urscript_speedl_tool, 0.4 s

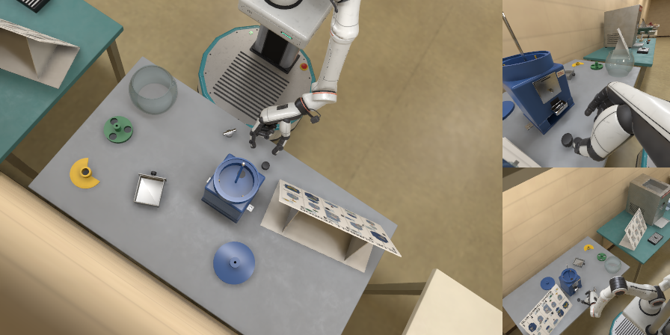R 255 1448 509, -16 77 -62, -97 0 25, 37, tips 22 27 177, 21 108 178, 9 62 106, -14 57 94, -31 56 85. Base. Camera 2263, 13 95 28, 99 -14 0

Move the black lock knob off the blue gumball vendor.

speedl(in_tool([0.016, -0.055, 0.114, -0.02, 0.00, 0.00]), a=5)
rq_move(201)
set_thumb([-0.001, 0.012, 0.000])
set_index([0.001, -0.013, 0.000])
set_middle([0.000, 0.000, 0.000])
set_ring([0.000, 0.000, 0.000])
set_little([0.000, 0.000, 0.000])
set_base([0.000, 0.000, 0.000])
